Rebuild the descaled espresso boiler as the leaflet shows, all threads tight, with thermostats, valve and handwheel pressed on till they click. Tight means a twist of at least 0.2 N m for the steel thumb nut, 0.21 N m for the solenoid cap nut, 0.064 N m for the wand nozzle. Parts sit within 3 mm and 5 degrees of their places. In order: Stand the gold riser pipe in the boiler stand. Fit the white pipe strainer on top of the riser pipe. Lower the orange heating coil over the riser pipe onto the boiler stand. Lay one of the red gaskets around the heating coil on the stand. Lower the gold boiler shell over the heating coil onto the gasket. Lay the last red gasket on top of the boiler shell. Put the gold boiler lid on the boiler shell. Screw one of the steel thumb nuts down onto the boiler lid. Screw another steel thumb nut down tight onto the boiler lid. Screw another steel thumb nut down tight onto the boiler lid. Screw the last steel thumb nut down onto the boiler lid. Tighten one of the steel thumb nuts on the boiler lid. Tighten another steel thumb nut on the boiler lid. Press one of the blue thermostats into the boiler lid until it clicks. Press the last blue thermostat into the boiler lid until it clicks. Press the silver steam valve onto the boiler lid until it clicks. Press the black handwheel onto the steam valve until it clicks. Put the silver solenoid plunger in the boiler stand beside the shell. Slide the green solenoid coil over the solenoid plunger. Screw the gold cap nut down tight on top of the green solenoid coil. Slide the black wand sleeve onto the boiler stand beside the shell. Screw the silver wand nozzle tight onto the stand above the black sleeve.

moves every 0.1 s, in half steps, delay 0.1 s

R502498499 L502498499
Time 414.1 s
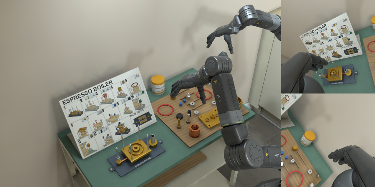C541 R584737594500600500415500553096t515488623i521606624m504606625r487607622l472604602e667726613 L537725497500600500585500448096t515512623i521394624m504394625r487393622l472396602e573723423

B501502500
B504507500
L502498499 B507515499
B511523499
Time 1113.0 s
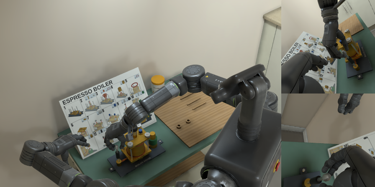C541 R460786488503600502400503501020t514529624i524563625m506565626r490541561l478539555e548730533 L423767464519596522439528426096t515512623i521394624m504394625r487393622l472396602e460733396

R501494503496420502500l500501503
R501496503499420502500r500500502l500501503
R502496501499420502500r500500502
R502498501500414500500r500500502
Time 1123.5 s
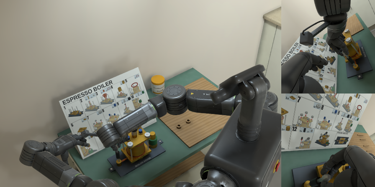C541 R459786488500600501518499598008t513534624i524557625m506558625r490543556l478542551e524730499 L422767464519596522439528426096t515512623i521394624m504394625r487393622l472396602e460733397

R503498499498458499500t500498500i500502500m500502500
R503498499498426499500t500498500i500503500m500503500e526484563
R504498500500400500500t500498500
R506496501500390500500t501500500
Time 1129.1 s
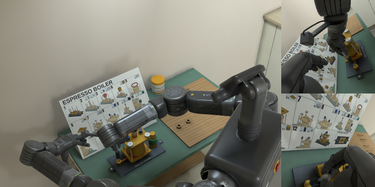C541 R459786488500600500518500598007t514536624i524558625m506557625r490543556l478541551e524732499 L423767464518596522439528426096t515512623i521394624m504394625r487393622l472396602e460733397

R502496501498496499500t501503499i500499499m500499499
R502496501498484499500t500499500i500501500m500501500
R502498501500468500500t500499500i500501500m500501500e509490528
R502498501500436500500t500498500i500502500m500502500
R503496502499406497500t500498500i500503500m500502500
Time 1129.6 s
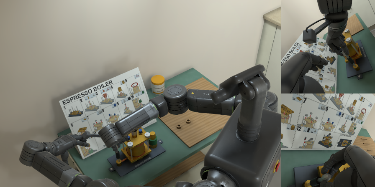C541 R459786488499600500507500600010t514534625i524559625m506559625r490543556l478541551e526731502 L422767464519596522439529426096t515512623i521394624m504394625r487393622l472396602e460733397

R504496500499392497500t501497500i500503500m500503500e550476590
R506498501500390500500t501497499i500501500m500503499
R507498499500388500500t500498499m500502500
R506498501500388500500r500499502l500499501e563486575
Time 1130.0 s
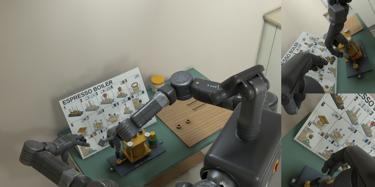C541 R459786488500600500440500580016t515531624i524562625m506562625r490543556l478541551e534727519 L422767464519596522439528426096t515512623i521394624m504394625r487393622l472396602e459733396

R503496502498388499500t500499500i500501500r500497503l501497503
R503498502498392499500r500498506l500498505e550482549
R503498502498404499500r500499504e533478530
R502496504499416502500i500501501r500500503l500500502
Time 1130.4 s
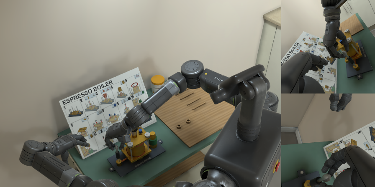C541 R460786488501600500401501514018t515530624i524563625m506563625r490540559l479539554e546724532 L422767464519596522439528426096t515512623i521394624m504394625r487393622l472396602e459733396

R501496503499424502500r500500502l501500502
R501498503497428501500r500500502
R499498502500430500500r500500502l501500502
R502498501500430500500r500500502l500500502
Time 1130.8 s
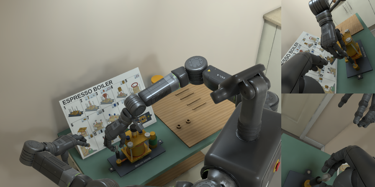C541 R460786488500600500409500459019t515530624i524564626m506563625r490540563l479539557e549723535 L422767464519596522439528426096t515512623i521394624m504394625r487393622l472396602e460733397

R501496498500422500500m500501500r500500502e477558471
R500496500499412502500r500500502e463570451
R503500499499408502500
R502500501500406500500
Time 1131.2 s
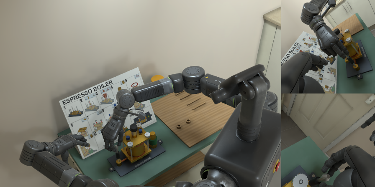C541 R459786489500600500444500417019t515530624i524564626m506564625r490540566l478539559e545733529 L423768464519596522439528426096t515512623i521394624m504394625r487393622l472396602e460733396

R503498499502412501500
R503496499500444500500
R504496500502476501500
R503498502
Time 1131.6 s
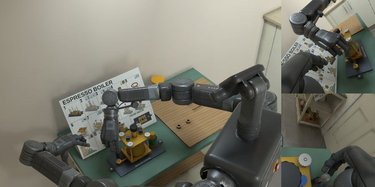C541 R459786488500600499496499400020t515530624i524564626m506564625r490540566l478539559e533733515 L422767464519596522439529426096t515512623i521394624m504394625r487393622l472396602e460733396

hold
R503498502500502500500
Rt500504501i500494500m500495500
R503498499
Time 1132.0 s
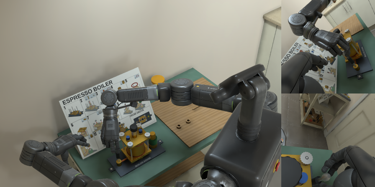C541 R459786489500600500499500400020t515530624i524564626m506564625r490540566l478539559e532733514 L422767464519596522439528426096t515512623i521394624m504394625r487393622l472396602e460733396

R503498499500502500500t500504500i500493499m500495500
Rt500506500i499498499m500495500
R503498502500506500500t500506500m500495500
R503498502500514500500t500501500m500495500
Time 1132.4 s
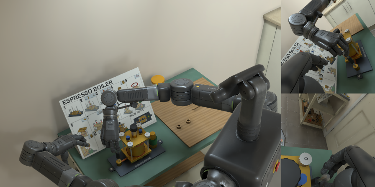C541 R459786488500600500498500400010t515534625i524558626m506558625r490540566l478539559e532733514 L422767464519596522439529426096t515512623i521394624m504394625r487393622l472396602e460733396

R503498502500536500500t501506498i499495499m500498499r500500499
R503498502502570501500t502511496i499492498m500495497r500500497l501501498
R505498503500590500500t502515494i499491497m499494496e571512577
R506498501499594502500t502515494i498491497m499493496r500500497l501501497
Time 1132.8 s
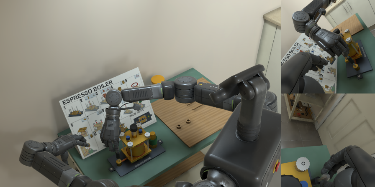C541 R459786489501600501472501404008t515535625i524559626m506557626r490540565l479539559e539735522 L422767464519596522439529426096t515512623i521394624m504394625r487393622l472396602e460733396

R504498500499590502500t501515495i498490497r500500497
R503496499499586502500r500500497l500500498
R503496499500584500500r500500497l500500498
R503498499500582500500r500500497l500500498
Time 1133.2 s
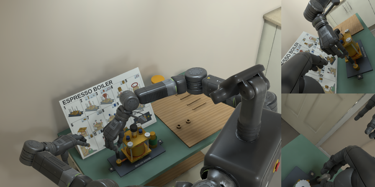C541 R460786489500600500420500440006t514536624i524558626m506557625r490540561l479540555e550734533 L422767464519596522439528426096t515512623i521394624m504394625r487393622l472396602e460733396

R503498499500584500500
R503498499500586500500r500501497l500501498
R501498498500592500500
R501498498500600500500
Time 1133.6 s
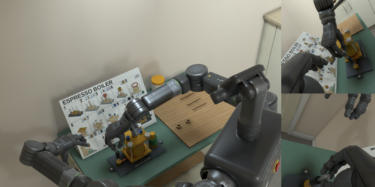C541 R460786488501600500400501495006t514536624i525557626m506557625r490540558l479540553e550732534 L422767464519596522439528426096t515512623i521394624m504394625r487393622l472396602e460733396

R501498498500608500500t503515495r499501499l500501499
R501498498500614500500
R501498498502614501500e434512419
R500498500503616499500r500502499l500500499
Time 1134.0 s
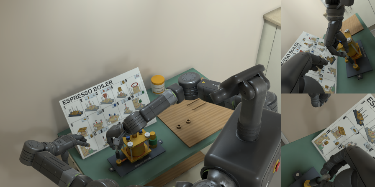C541 R460786488500600499423501564006t514536624i524557626m506556625r490541557l478542552e540736524 L423767464519596522439528426096t515512623i521394624m504394625r487393622l472396602e460733397

R500498500501614498500e435488403
R501500498499614497500e438460403
R500498500500596500500e447452415
R502498501500556500500
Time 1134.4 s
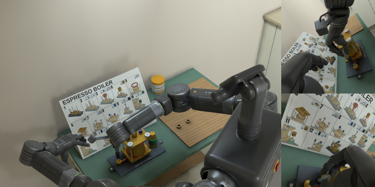C541 R460786488500600500494500600006t514536624i524556626m506556625r490543556l478542551e528734505 L422767464519596522439529426096t515512623i521394624m504394625r487393622l472396602e460733397

R502498501
hold
hold
Rt503513495i498494497m500494497
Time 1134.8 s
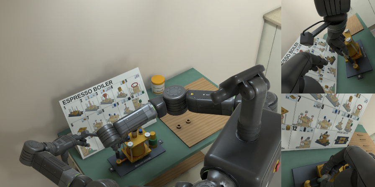C541 R459786488500600500518500598006t514536624i524556626m506557625r490543556l478542551e524731499 L422767464519596522439528426096t515512623i521394624m504394625r487393622l472396602e460733397

R502498501500496500500t501506498i499497499m500498499
R502498501500484500500t500499500i500501500m500501500
R502496501500466500500t500499500m500501500e509490528
R502496501499430502500t500498500i500501500m500502500
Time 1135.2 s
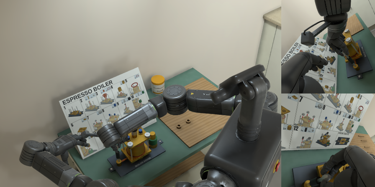C541 R459786488500600500514500599008t514535624i524557626m506557625r490543556l478542551e525730500 L422767464519596522439529426096t515512623i521394624m504394625r487393622l472396602e460733397

R503498502499398502500t500498500i500502500m500502500e542478588
R504498500500380500500t500496500i500505500m500504500
R504498500500376500500t501496500i500506500m500505500r500499502l500499501e560478592
R504498500498376499500i500504500m501503500r500498506l501498505
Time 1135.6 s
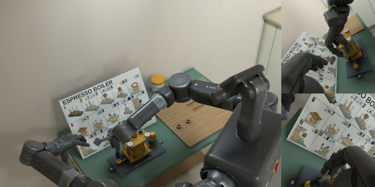C541 R459786488500600500452500588014t514531625i524560626m506560625r490543556l478542551e532726516 L422767464519596522439529426096t515512623i521394624m504394625r487393622l472396602e460733397

R506498501498378499500t501500500r500498504l501499504e568484578
R503496502499392502500r500499506l501499506
R502496501499406502500r500499505e542478540
R502498501497414501500r500499505l500499504
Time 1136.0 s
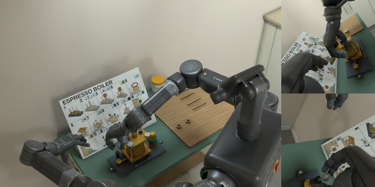C541 R460786488501600501403501522020t515529624i524564626m506563625r490541561l478540555e545723531 L422767464519596522439528426096t515512623i521394624m504394625r487393622l472396602e459733396

R501496503497422501500r500500502l500500502
R501498503497428501500r500500501
R499496502499430502500
R499498502499430502500
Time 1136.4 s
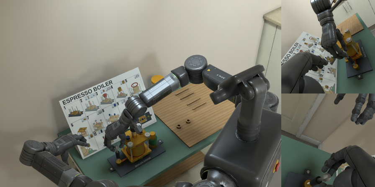C541 R460786488501600500406501466019t515530624i524564626m507563625r490540566l478539559e549721535 L422767464519596522439528426096t515512623i521394624m504394625r487393622l472396602e459733396

R500496500500428500500e487556479
R502498501500424500500e476572466
R502500501500420500500e464564450
R502502501500410500500
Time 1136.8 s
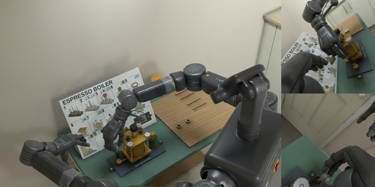C541 R459786489500600500434500425019t515530624i524564626m507563625r490540566l478539559e547731531 L422767464518596522439528426096t515512623i521394624m504394625r487393622l472396602e460733396

R503498499500402500500
R504496498499430502500
R504496498501468503500
hold
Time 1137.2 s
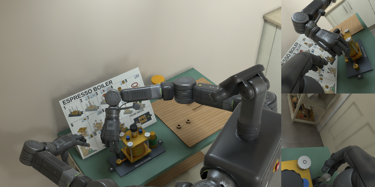C541 R459786488501600499488499401019t515530624i524564626m507563625r490540566l478539559e535735518 L422767464519596522439528426096t515512623i521394624m504394625r487393622l472396602e460733396

hold
hold
R502498501
hold
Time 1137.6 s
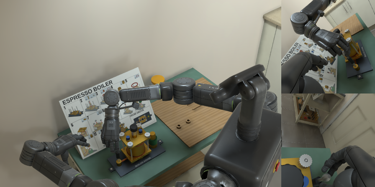C541 R460786489500600500491500400019t515530624i524564626m507563625r490540566l478539559e535735517 L423767464519596522439528426096t515512623i521394624m504394625r487393622l472396602e460733396

R502500501
R502500501
hold
hold
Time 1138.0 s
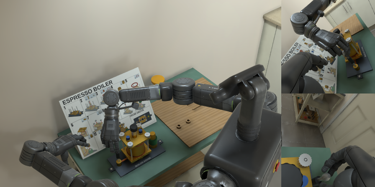C541 R459786489500600500491500400019t515530624i524564626m507563625r490540566l478539559e535735517 L422767464519596522439529426096t515512623i521394624m504394625r487393622l472396602e460733396

Rt500505500i499495500m500496500
Ri499494500m500495500
R502498501500502500500t500505500i500494500m500495500
R502498501500504500500t500505500i500499499m500495500
R503498502500510500500t501500500m500495500
